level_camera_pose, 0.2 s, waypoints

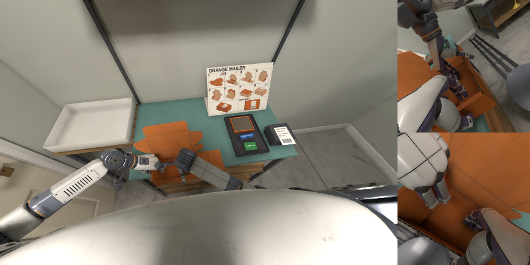R -81 683 193, 1 92 -40, -18 39 90, 82, tips 15 -3 124, 20 94 125, 4 93 125, -12 89 121, -28 91 109. L -217 668 196, 4 100 1, -98 4 -20, 36, tips 16 -24 124, 24 -74 125, 6 -75 125, -10 -41 64, -21 -39 57. Base. Head -9 57. Camera 1568, 0 84 54, 100 0 0
R480671298501592460482539590082t500500500i500500500m500500500r500500500l500500500 L446667299504600501402504480036t500500500i500500500m500500500r500500500l500500500 B500500500 E500500

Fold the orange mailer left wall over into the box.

R480673297503590456482544588082t500501500i501499500m500501500 L445667299502600500402502480029t500496500i500503500m500502500r500500499
